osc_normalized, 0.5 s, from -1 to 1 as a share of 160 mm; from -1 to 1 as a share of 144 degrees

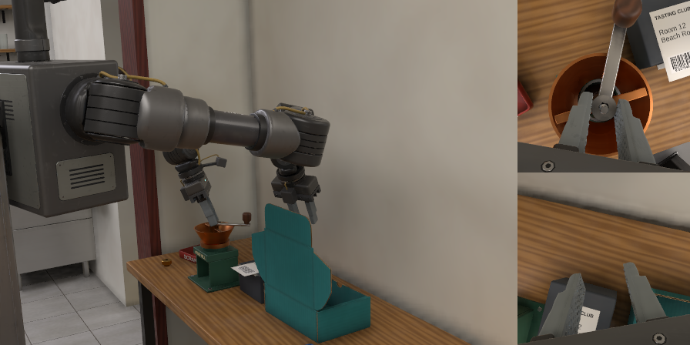R 670 -133 197, 41 9 -91, 20 -98 0, 40. L 555 98 176, 26 -25 -93, -70 -71 -1, 24. Base. Camera -558 -1293 664, 67 72 -20, 73 -68 -4

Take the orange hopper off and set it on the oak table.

[-0.207, 0.409, 0.045, 0.002, -0.005, 0.050, 0.27, -0.020, 0.052, 0.317, -0.002, -0.001, 0.011, 0.98, 0.000, 0.000, 0.000]
